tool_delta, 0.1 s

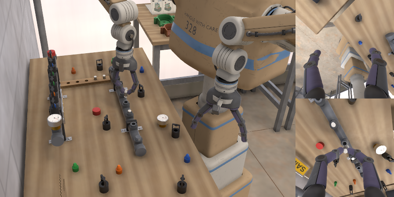R -79 732 1137, 0 100 0, 96 0 -28, 7, tips 0 -10 146, 0 13 146. L 210 652 800, 0 100 0, -92 0 39, 126, tips 0 75 146, 0 -74 147. Base. Camera 840, 0 56 83, 100 -1 0

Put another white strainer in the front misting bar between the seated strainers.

R503499513500500499493t500511495i500485494 B500500500
